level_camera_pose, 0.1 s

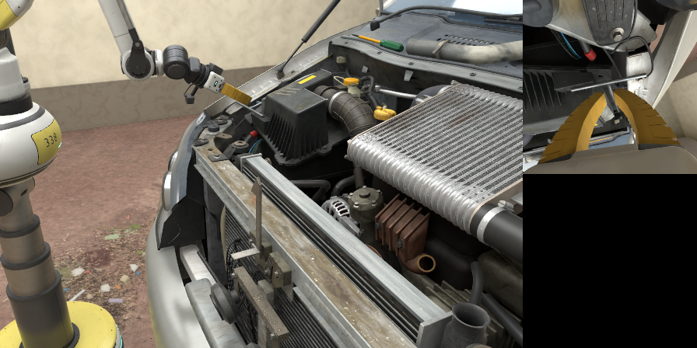R -49 385 1361, 73 53 44, -50 -4 87, 16. Camera 1480, 0 43 90, 100 0 0
R488596590573553544450496587016

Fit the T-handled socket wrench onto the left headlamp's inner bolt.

R489597591572553544450496587015
